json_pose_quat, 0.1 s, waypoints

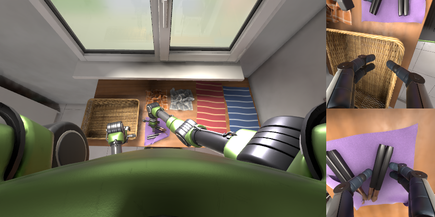R 324 72 18, -1 0 -100, 100 -6 -1, 38, tips 0 -28 146, 12 27 147, -12 27 147. L 242 256 142, 37 0 -93, -93 0 -37, 24, tips 0 22 145, 12 -20 146, -12 -20 146. Base. Head 0 69. Camera 88 1 1027, 36 0 -93, 0 -100 0
{"right": {"position": [0.324, 0.072, 0.018], "rotation": [0.002, -0.728, -0.686, 0.002], "gripper": 0.038, "thumb": [0.000, -0.028, 0.146], "index": [0.012, 0.027, 0.147], "middle": [-0.012, 0.027, 0.147]}, "left": {"position": [0.242, 0.256, 0.142], "rotation": [0.136, -0.694, 0.694, -0.133], "gripper": 0.024, "thumb": [0.000, 0.022, 0.145], "index": [0.012, -0.020, 0.146], "middle": [-0.012, -0.020, 0.146]}, "base": [0.000, 0.000, 0.000], "head": [-0.001, 1.200]}

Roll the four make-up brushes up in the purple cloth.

{"right": {"position": [0.318, 0.072, 0.019], "rotation": [0.001, -0.731, -0.683, 0.002], "gripper": 0.025, "thumb": [0.000, -0.019, 0.144], "index": [0.012, 0.019, 0.146], "middle": [-0.012, 0.020, 0.146]}, "left": {"gripper": 0.025, "thumb": [0.000, 0.021, 0.145], "middle": [-0.012, -0.019, 0.147]}, "head": [-0.010, 1.196]}
